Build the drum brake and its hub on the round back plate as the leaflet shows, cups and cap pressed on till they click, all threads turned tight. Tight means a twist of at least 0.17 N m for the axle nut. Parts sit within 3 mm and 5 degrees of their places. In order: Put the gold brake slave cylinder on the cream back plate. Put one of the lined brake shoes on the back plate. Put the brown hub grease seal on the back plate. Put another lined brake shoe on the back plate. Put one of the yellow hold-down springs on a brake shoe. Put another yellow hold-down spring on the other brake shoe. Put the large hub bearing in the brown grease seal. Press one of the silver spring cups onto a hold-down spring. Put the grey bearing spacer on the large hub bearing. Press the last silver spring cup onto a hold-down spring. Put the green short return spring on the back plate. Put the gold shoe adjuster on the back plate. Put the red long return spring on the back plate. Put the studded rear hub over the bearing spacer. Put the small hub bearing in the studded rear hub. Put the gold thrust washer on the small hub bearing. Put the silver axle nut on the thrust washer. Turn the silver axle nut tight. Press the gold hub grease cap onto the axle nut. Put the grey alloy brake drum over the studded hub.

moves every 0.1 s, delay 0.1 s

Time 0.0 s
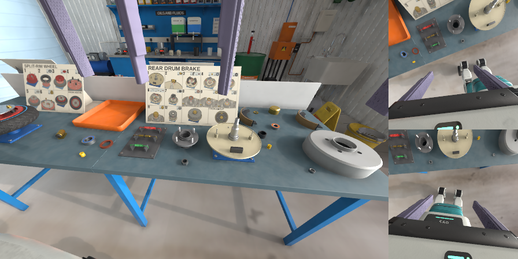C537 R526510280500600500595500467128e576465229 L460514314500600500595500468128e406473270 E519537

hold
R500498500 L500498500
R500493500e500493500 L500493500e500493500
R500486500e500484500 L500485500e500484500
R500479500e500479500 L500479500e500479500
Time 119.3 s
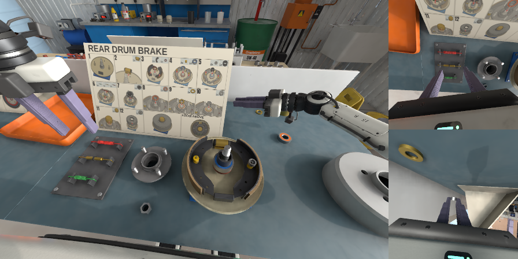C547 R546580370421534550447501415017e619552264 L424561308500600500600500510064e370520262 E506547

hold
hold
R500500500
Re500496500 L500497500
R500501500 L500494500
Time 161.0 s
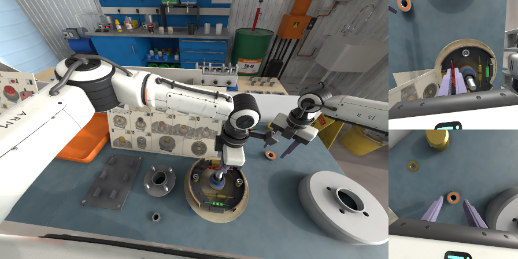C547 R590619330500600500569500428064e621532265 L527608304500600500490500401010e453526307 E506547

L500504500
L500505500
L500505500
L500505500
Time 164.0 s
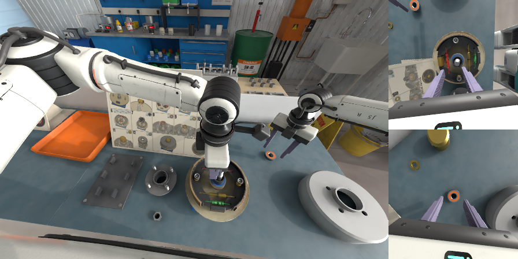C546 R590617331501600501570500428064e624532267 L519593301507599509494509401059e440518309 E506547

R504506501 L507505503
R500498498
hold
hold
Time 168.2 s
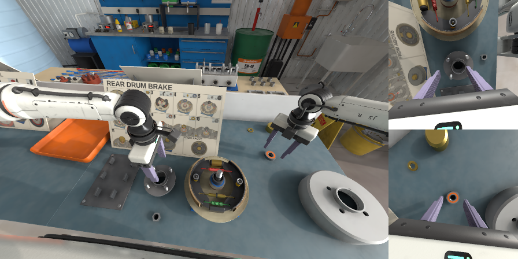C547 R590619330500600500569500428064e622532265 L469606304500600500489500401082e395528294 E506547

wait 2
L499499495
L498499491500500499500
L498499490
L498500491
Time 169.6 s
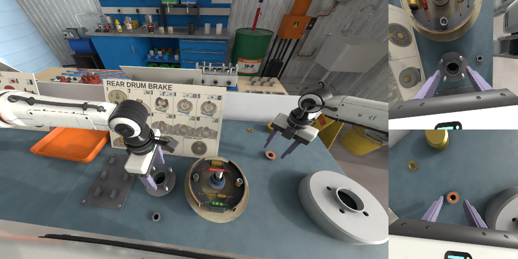C547 R590619330500600500569500428064e622532265 L468609298500600500489500401082e393530292 E506547

L500523499
L501515501
L500508500
hold
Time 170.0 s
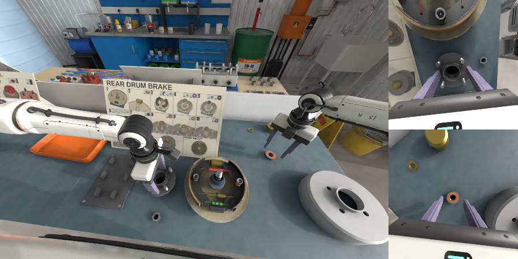C547 R590619330500600500569500428064e622532265 L468618298499600500490499400082e395533294 E506547

hold
L500500500500500500460
L500500500500500500460
L500500500500500500460
L500500499500500500460
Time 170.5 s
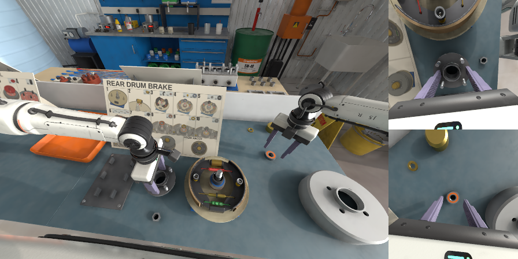C547 R590619330500600500569500428064e622532265 L468618298500600500490500400068e395534293 E506547

L500500498500500500490
L500500499500500500490
L500499499500501500490
L500496498
L500492499
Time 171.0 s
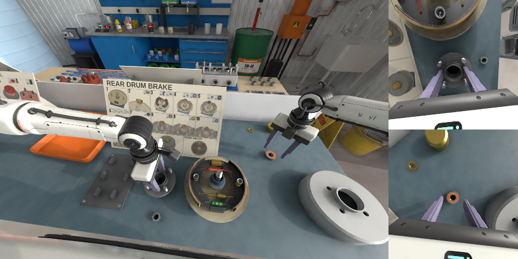C547 R590619330500600500569500428064e622532265 L468618298500600500490500401064e395534293 E506547

L501486500
L502479501
L503470501
L505464500
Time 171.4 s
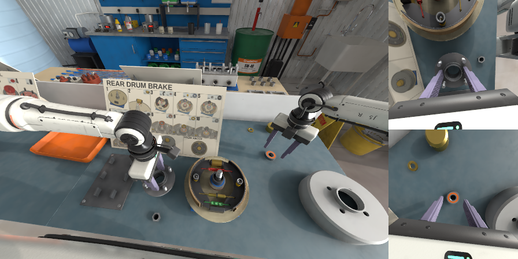C547 R590619330500600500570500428064e622532265 L468613297499600500490499401064e395532293 E506547

L510460500
L516458499
L524457499e520478511
L531459498e527475513
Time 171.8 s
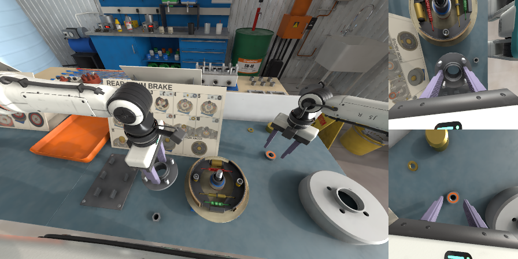C547 R590619330500600500569500428064e622532265 L473596297499600500490500401064e397524295 E506547

L537462497e535476514
L540466496e539481514
L544471496e542482512
L546475496e545482509
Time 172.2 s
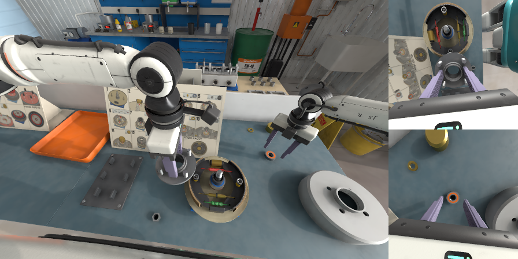C547 R590619330500600500569500428064e621532265 L489581296499600499490499401064e413515301 E506547

L547477496e546484506
L548479496e546488504
L548487496e546491501
L545497496e543496499
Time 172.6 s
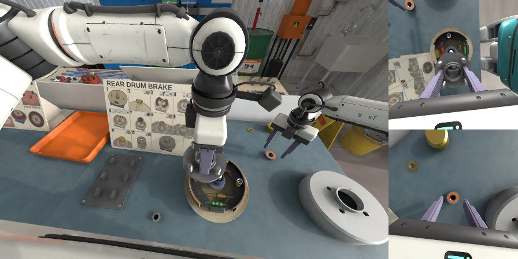C547 R590619330500600500569500428064e621532265 L510573294499600500490499401064e434509304 E506547

L529514498e527506501
L511529500e510515504
L500532500500500499500e501515504
L498526500e499512503
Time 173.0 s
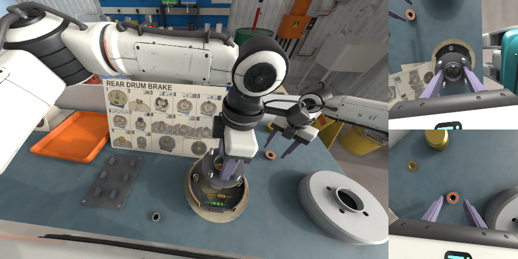C547 R590619330500600500570500428064e622532265 L521582293500600500489500401064e447511305 E506547

L499516500e500508502
L500509500e501505501
L500504500e501501500
hold
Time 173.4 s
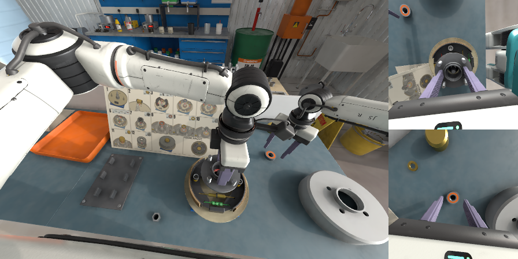C547 R590619330500600500569500428064e621532265 L521591293500600500490500401064e447516306 E506547

hold
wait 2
L499497500
L499498499
L499499499
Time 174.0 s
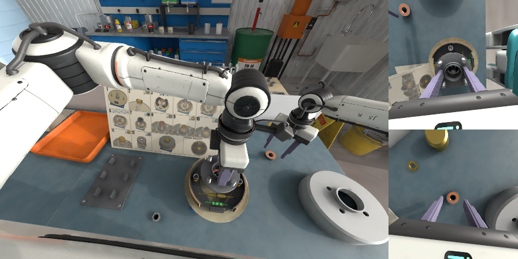C547 R590619330500600500569500428064e621532265 L521591293500600500490500401064e447516306 E506547

L499500499
L500501500
L500502500
L500502500
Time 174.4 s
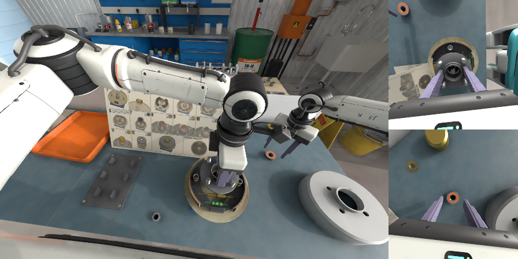C547 R590619330500600500569500428064e622532265 L520592293500600500490500401064e447517306 E506547

L500502499
L500501499
L500501499
L500501500
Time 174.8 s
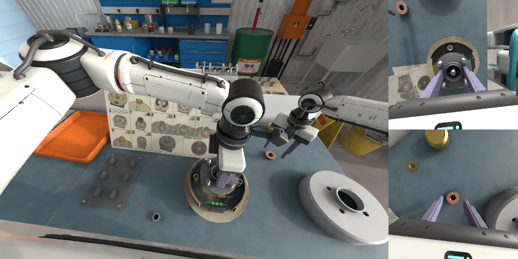C547 R590619330500600500569500428064e621532265 L520595293500600500490500401064e447518306 E506547

L500502500
L500502500
L500502500
L500501499
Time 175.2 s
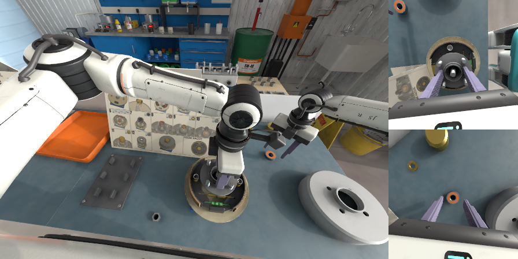C547 R590619330500600500569500428064e621532265 L520597293500600500490500401064e447519307 E506547

L500501499
L500502500
L500502500
L500501500
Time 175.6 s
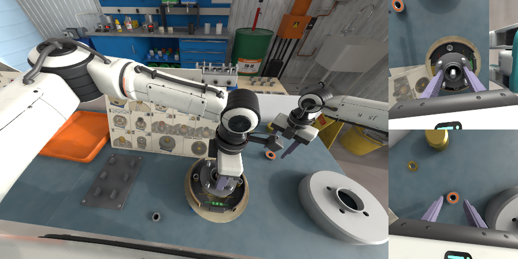C547 R590619330500600500569500428064e621532265 L520600293500600500490500401064e447521307 E506547

L500501499
L500502499
hold
hold
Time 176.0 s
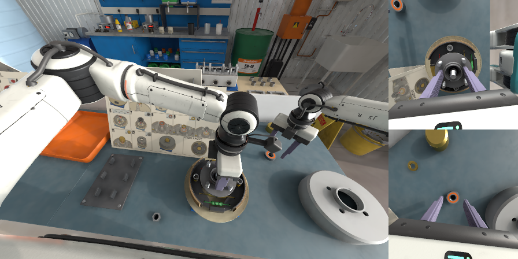C547 R590619330500600500569500428064e622532265 L521601293500600500490500401064e448521307 E506547

R500504501
R500509502
R501515502
R501517502
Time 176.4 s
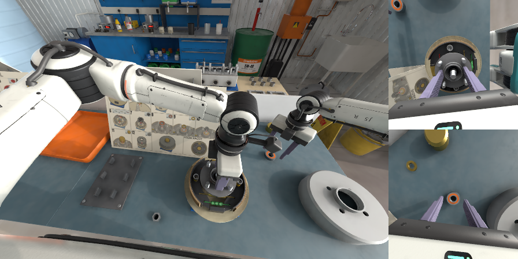C547 R590621331500600500569500428064e621533266 L521600293500600500490500401064e448521307 E506547

R500514501
R500509501
R500505499
hold
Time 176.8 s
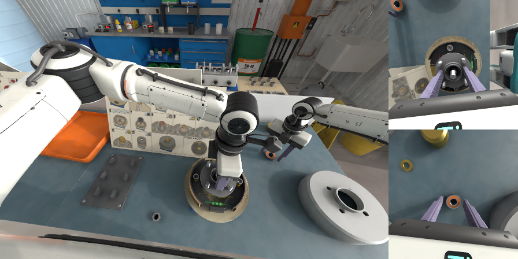C547 R590627331500600500569500428064e620535267 L521600293500600500490500401064e448521307 E506547

hold
hold
R500500501500500500460 L500506499500500500510
R500500501500500500460
R500500500500500500460
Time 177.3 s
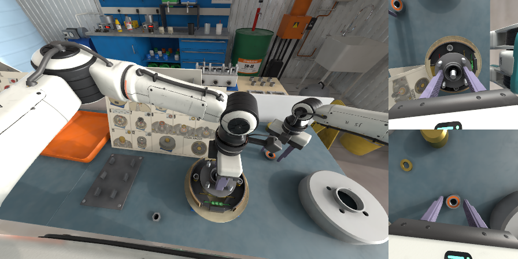C547 R590627331500600500570500428064e620536267 L521601294500600500490500401064e448522307 E506547

R501500500500500500460
R501500501500500500460
R500500501500500500490
R500497500500500500490 L499501500
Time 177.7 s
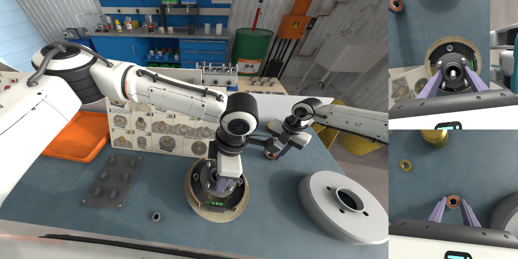C547 R590627331500600500569500428045e620535267 L521601293500600500490500401073e448522307 E506547

R500490500500500500490 L499495500500499500500
R499480499 L497484500500497500500
R496470497 L494472500500493500500e492482498
R490462495 L484467502500489500500e483478497
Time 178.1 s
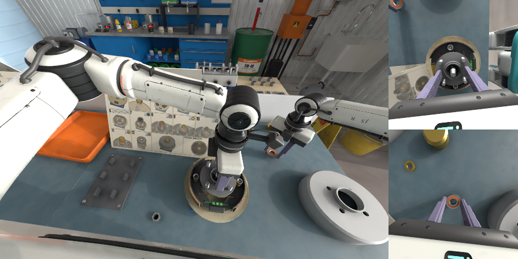C547 R590621331500600500569500428045e621534266 L520596293500600500493500400074e447520307 E506547

R482457491 L472466504500486500500
R474458487 L461470506500484500500
R468461483 L454477507500484501500
R464466481 L450484507500485501500
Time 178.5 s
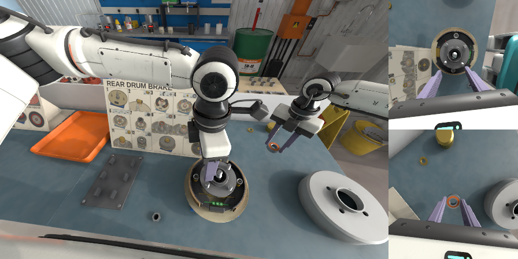C547 R581603326500600501569500428045e622527264 L506582295501600500515500401074e434512305 E506547

R461471479e494484505 L449489507499485500500e448495485
R458476478e491484508 L448493507499484501500
R457479477 L448496507499484501500
R456481477 L448498508500484501500
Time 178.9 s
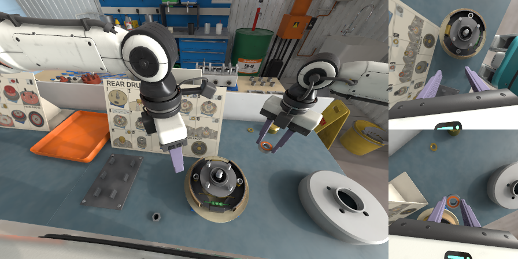C547 R563591317501600500569500428045e620520266 L484578299501600500538500408074e411509299 E506547

R455483477 L448500508500485501500
R454484476 L447500508500485501500
R454485476 L448500508500484501500
R454488476e474485517 L448501507500484501500e464509465
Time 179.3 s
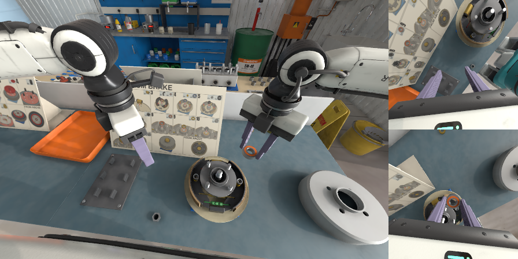C547 R543583306501600500569500428045e612515273 L461577302501600500559500419074e390514287 E506547

R454492475e470485518 L448503507500485501500
R458498478 L448505508500485501500
R466506482 L449508508500484501500
R478512488 L455512507499485501500
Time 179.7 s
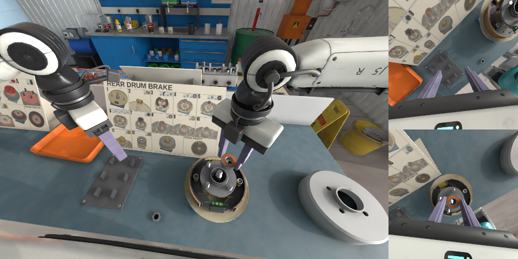C547 R525581296501600500569500428045e599509281 L438579305501600500576500435074e375520270 E506547

R490513495 L464515505500488501500
R498511499 L475516503500491501500
L487514502500494501500
R500501500 L496510501500497501500
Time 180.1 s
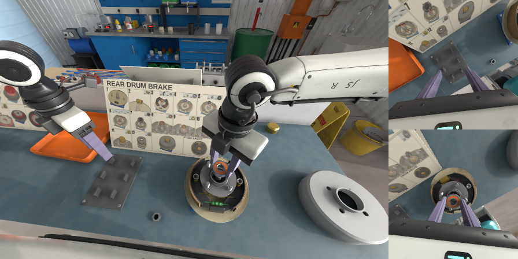C547 R520586294500600500569500428045e594511284 L424585307500600499586499449074e368526258 E506547

L499505501
L500501500501499500500
hold
L500500500500500500500
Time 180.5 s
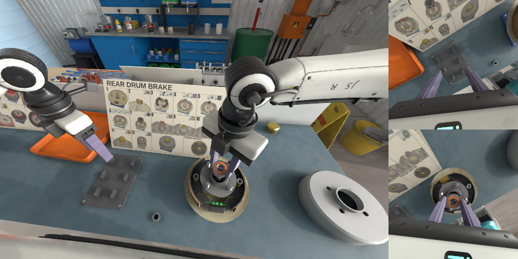C547 R520587294500600500569500428045e594511284 L423587307500600500587500452074e368527257 E506547

hold
hold
R501500500
R501501499
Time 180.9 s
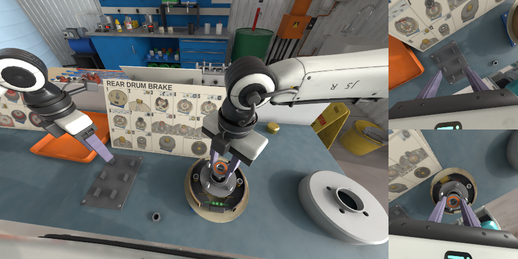C547 R520587294500600500569500428045e594511284 L423587308500600500587500451074e368527258 E506547

R501503499
R501505499
R500505499
R500505500
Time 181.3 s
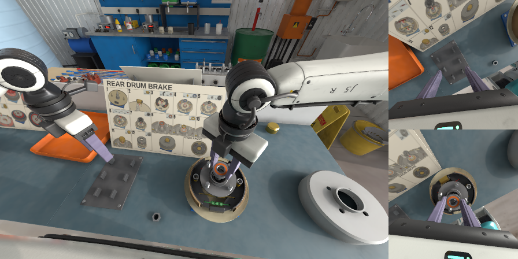C547 R521588294500600500570500428045e595512284 L423587308500600500587500451074e368527258 E506547

R500505500
R500505500
R500505500
R500506500
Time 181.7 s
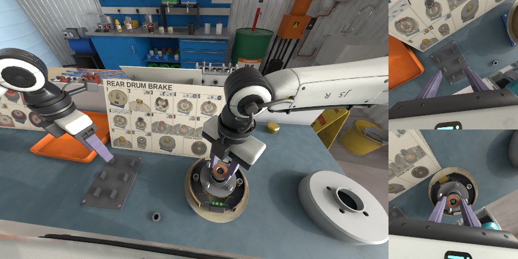C547 R521591294500600500569500428045e594513285 L423587308500600500587500451074e368527258 E506547

R500506500
R500505500
R500505500
R500505500
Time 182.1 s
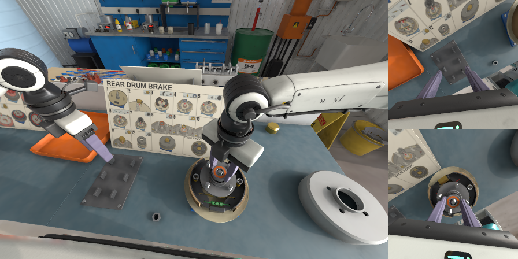C547 R521593294500600500569500428045e594515285 L423587308500600500587500451074e368527258 E506547

R500505500
R500505500
R500505499
R500506500
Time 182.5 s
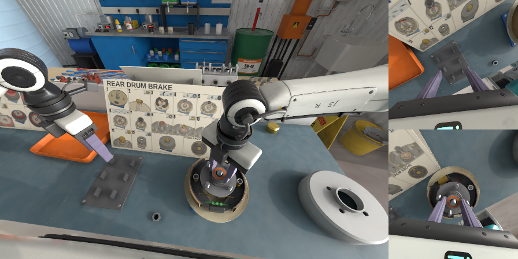C547 R521596294500600500569500428045e594516285 L423587308500600500587500451074e368527258 E506547

R500506500
R500505500
R500505500
R500507500
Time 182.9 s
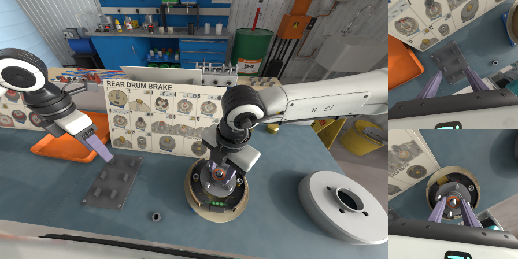C547 R521597294500600500569500428045e594517286 L423587308500600500587500451074e368527258 E506547

R500500500
hold
hold
hold
